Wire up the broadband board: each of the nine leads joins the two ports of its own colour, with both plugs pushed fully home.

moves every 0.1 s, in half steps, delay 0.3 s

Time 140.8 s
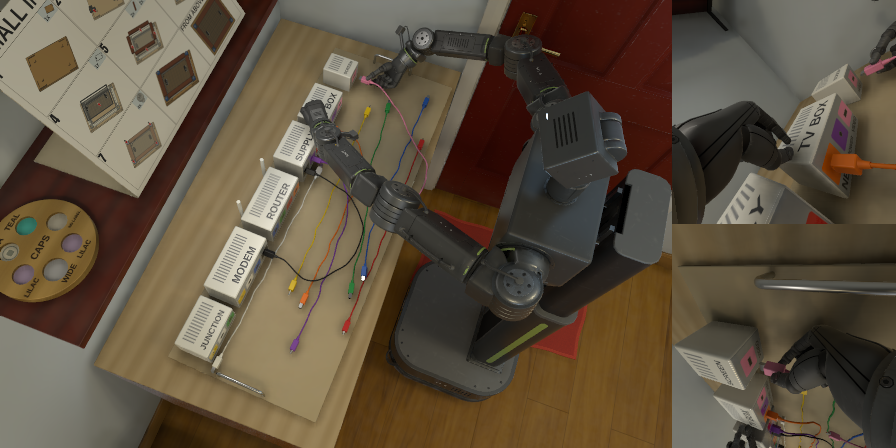C565 R533832525409504460503600502002t513529604i513551605m506538552r492537547l482535543e629779502 L492822485486588545525547416000t511466602i513449606m505464562r492466556l482467550e535768386

R494504506 Lt506514504
R491504511502498498500 Lt506515504
R485506515 Lt507516504
R483506517504496498500 Lt507517503
R483506515 Lt507517503
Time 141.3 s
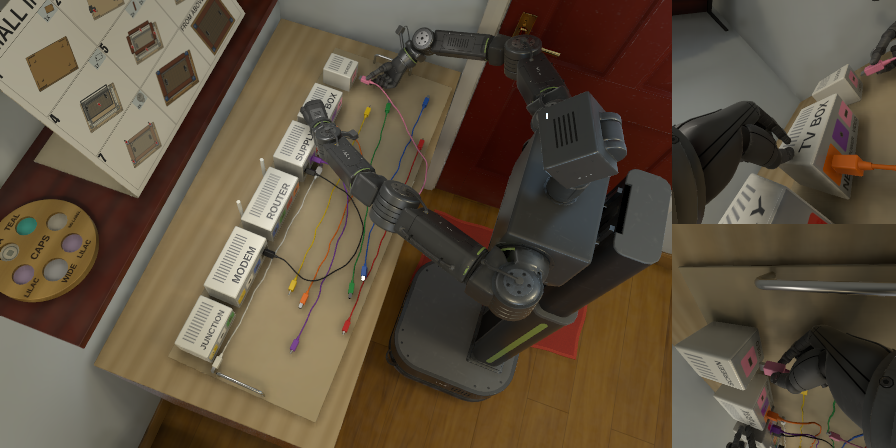C565 R532832525409504460503600502002t513530604i514551606m506538552r492537547l482535543e628779502 L492821485486588545525547416000t511467603i513449606m505464562r492466556l482467550e535767386

R485504511 Lt507518503
R488504509 Lt507519504
R490504509 Lt508520504
R490504507
R490504507 Lt508521503
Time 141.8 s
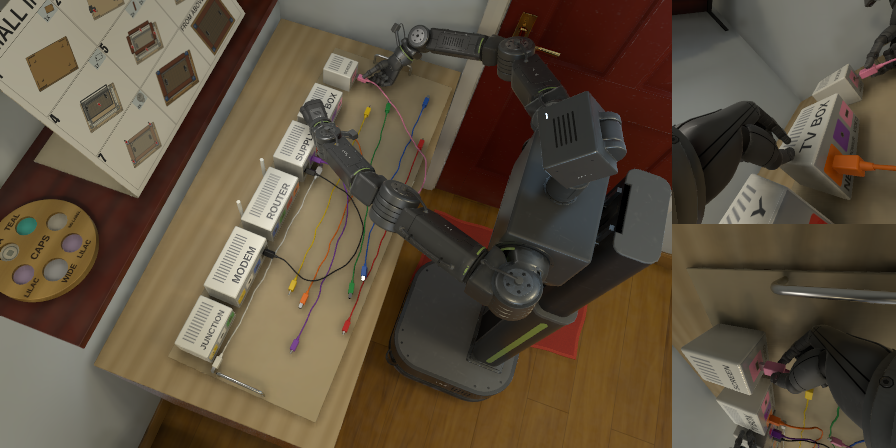C565 R530832527409505458504600504002t513530604i514551606m506538552r492537547l482535543e624781501 L491821485486588545525547416000t512468603i513449606m505464562r492466556l482467550e535767386

R490502507t502513496i502485495m500500501 Lt508522503
Rt503516494i502483493
Rt504518493i503480492 Lt509523503
Rt505520491i504478490 Lt509524503
Rt506523490i505476489
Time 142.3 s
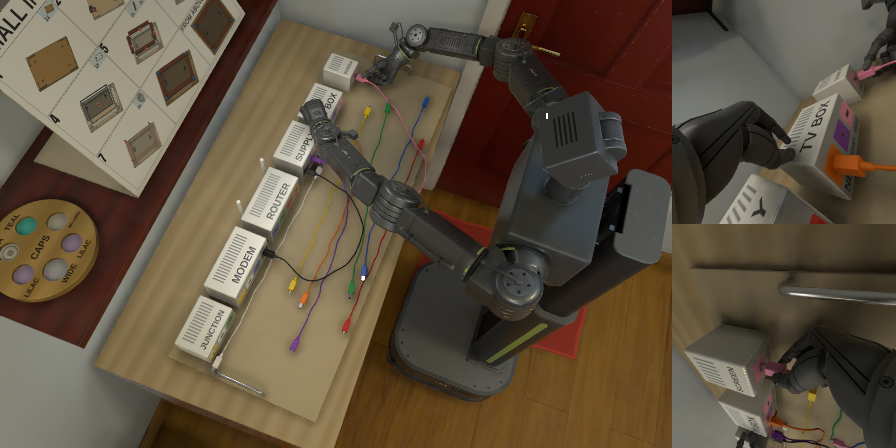C565 R529833528410505458504600504002t511530604i513551606m506538552r492537547l482535543e622781501 L491821486486588545525547416000t512468603i513449606m505464562r492466556l482467550e535767386

Rt506525489i505474487 Lt510525503
Rt506524489i505473487
R500502504 Lt510525503
R506504502i505474487 Lt510526503
R510504499
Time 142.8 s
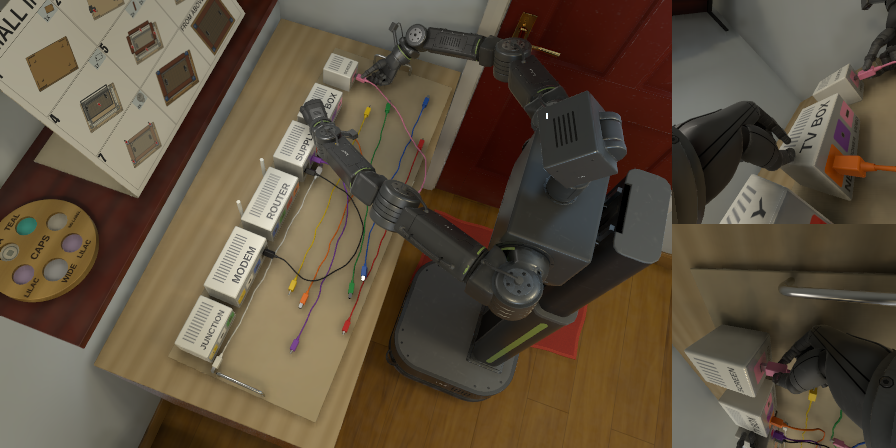C565 R529833528410506458504600504001t511531604i513551605m506538553r492537547l482535543e622781501 L491821486486588545525547416000t512469603i513449606m505464562r492466556l482467550e535768387

R512504499 Lt511526503
Rt504518493i503481492
Rt503511496i502487495m500500499 Lt510526503
hold
Rt501512496 Lt510527503
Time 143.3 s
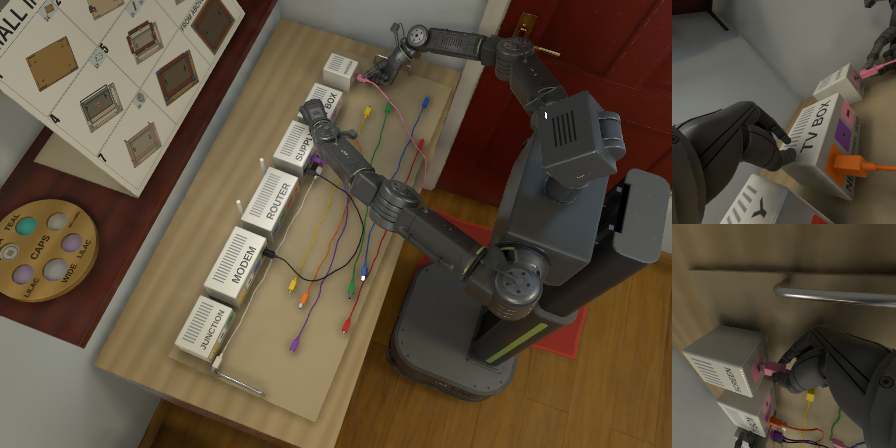C565 R530833527409505458504600504001t513530604i514551605m506538553r492537547l482535543e625780501 L491821486486588545525547416001t513469603i513449606m505464562r492466556l482467550e535767386

Ri501488496
Lt510526503
hold
hold
R498504504 Lt510525503
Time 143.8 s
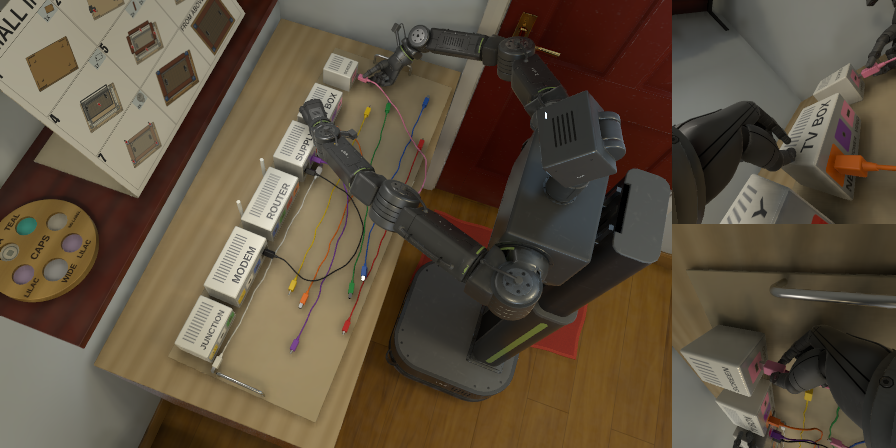C565 R530833527409505458504600504002t514529604i513551605m506538552r492537547l482535543e625780501 L491821486486588545525547416001t513470603i513449606m505464562r492466556l482467550e535767386

R498506506
hold
Lt510524504
R498502502
Lt509524504
Rt500512496i502487495m500500501 Lt509524503
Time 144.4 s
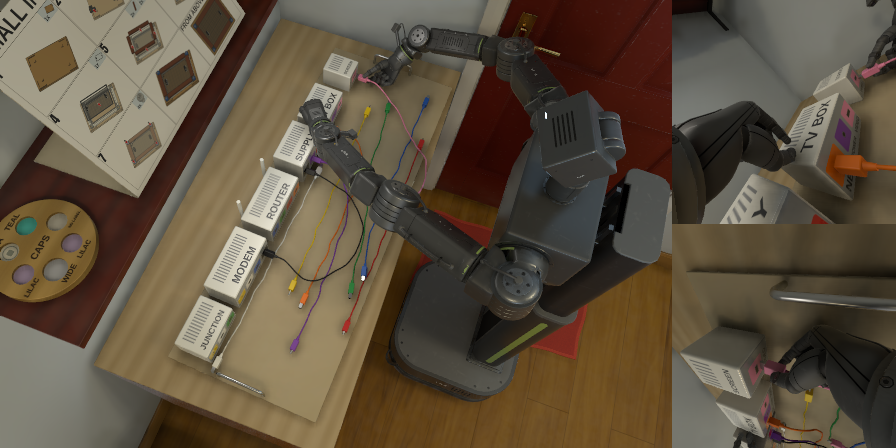C565 R530833528409505458504600504002t514529604i513551605m506538552r492537547l482535543e624781501 L491821486486588545525547416000t513469603i513449606m505464562r492466556l482467550e535767386

R498502502500498500500
R496500500504496502500 L508524506t508524503
R496500498508494502500 Lt508525503
R494498496510494503500 L508522506
R496498496510494503500 L508520506t507525503
R494498498
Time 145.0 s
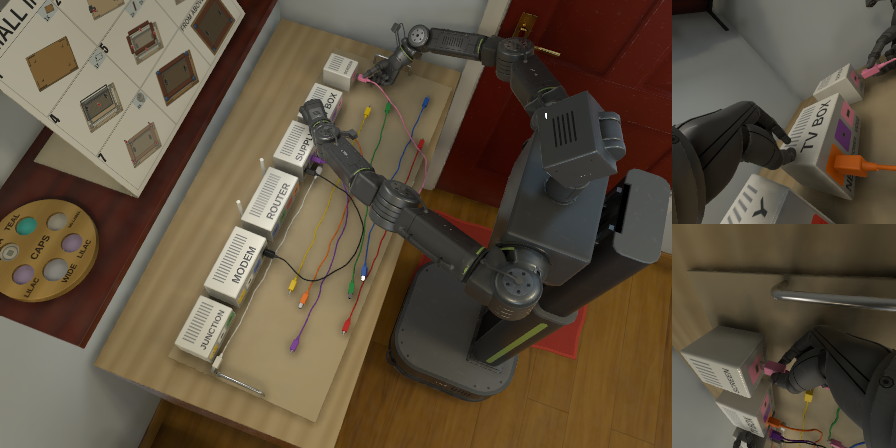C565 R530833528410505457504600505002t514529604i513551605m506538553r492537547l482535543e624781501 L491821486486588545525547416000t513469603i513449606m505464562r492466556l482467550e535767386

R494500502
R492500502 Lt506524503
R492502504
R492502504
R492502504
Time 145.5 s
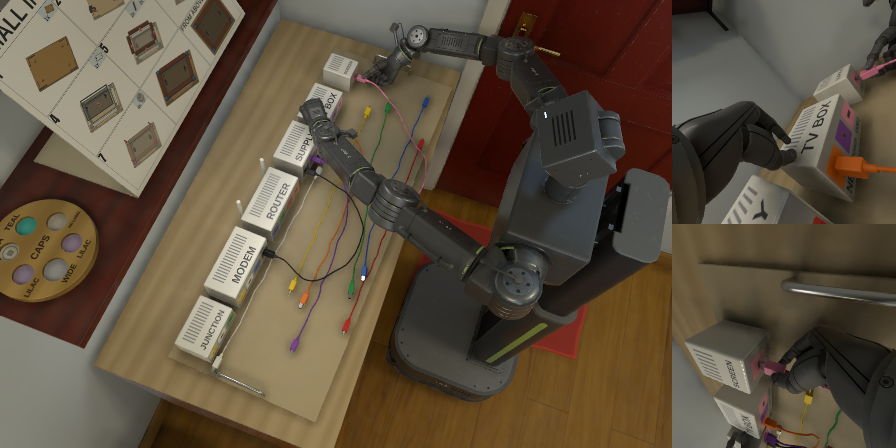C565 R529832527411506454502599510002t514529604i513551605m506538553r492537547l482535543e624781501 L491821486486588545525547416002t513471604i513449606m505464562r492466556l482467550e535767386

Rt501514495i503485495
Rt502516494i503482493 Lt506523503
Rt503519493i504480492
Rt503521491i504477490
Rt504524489i505475488 Lt506523502
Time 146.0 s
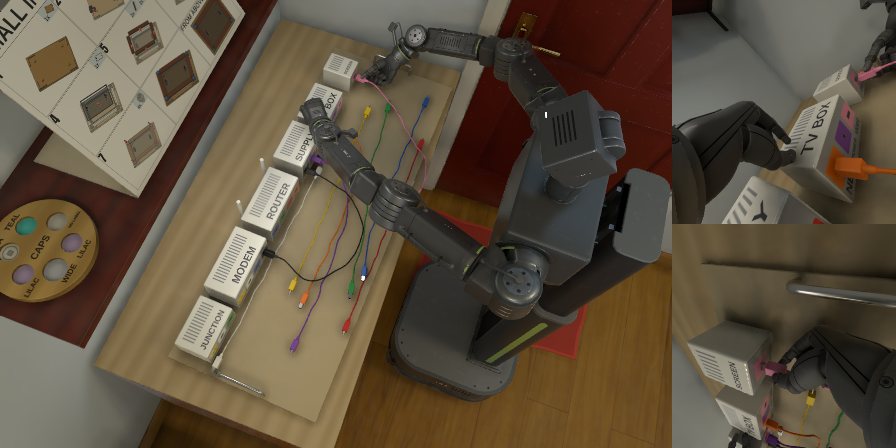C565 R528833528411506454502599510002t512530604i513551605m506538553r492537547l482535543e623781501 L491821486486588545525547416002t512471604i513449606m505464562r492466556l482467550e535767386

Rt504525489i505474487
R494500502492502496500
R494500504480506493500 L506524502
R492500504477508491500
R490500505483506491500
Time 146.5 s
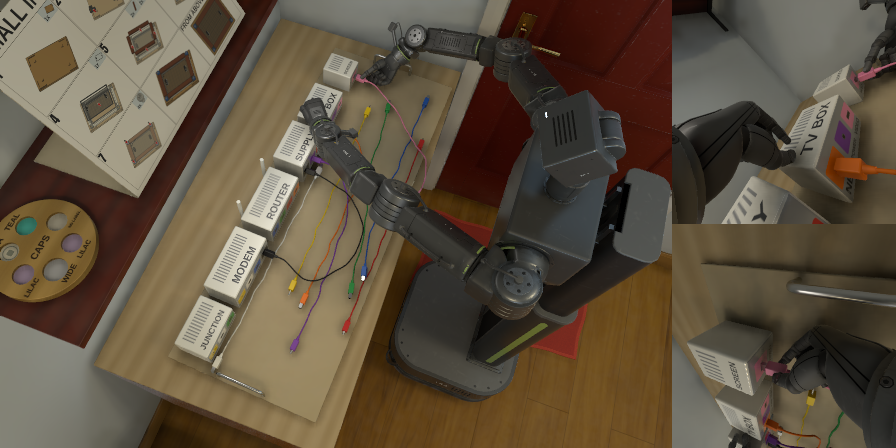C565 R528833528411506454502599510001t512531604i513551605m506538553r492537547l482535543e623781501 L491821486486588545525547416002t511471604i513449606m505464562r492466556l482467550e535767386

R488498505492504492500
R486496503496502494500t508524489
R484494503498502494500
R482492501498500494500 L506524504t507523503
R480494503
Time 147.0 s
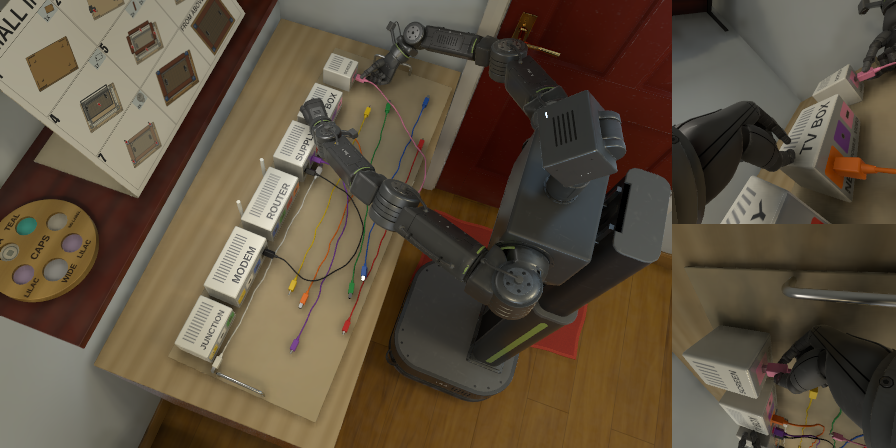C565 R528833528410507457508600499000t509531604i513551605m506538553r492537547l482535543e619781500 L491821486486588545525547416001t511470603i513449606m505464562r492466556l482467550e535767386

R480494503
R480496503t510522490
Rt507523489i505473487 L504524502
Lt509523504
hold
